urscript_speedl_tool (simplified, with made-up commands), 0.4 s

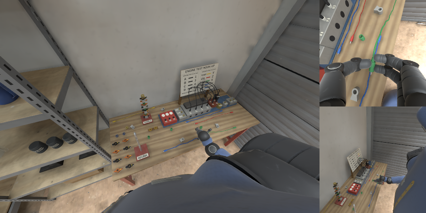R 379 906 444, 30 84 44, 53 24 -81, 4, tips 0 -14 157, 15 11 160, -15 13 160. Base. Camera 1012, 0 75 66, 100 0 0

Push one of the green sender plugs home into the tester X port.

speedl(in_tool([-0.029, -0.014, -0.023, 0.09, 0.09, -0.08]), a=5)
rq_move(255)
set_thumb([0.000, 0.000, 0.000])
set_index([0.000, 0.000, 0.000])
set_middle([0.000, 0.000, 0.000])
set_base([0.000, 0.000, 0.000])
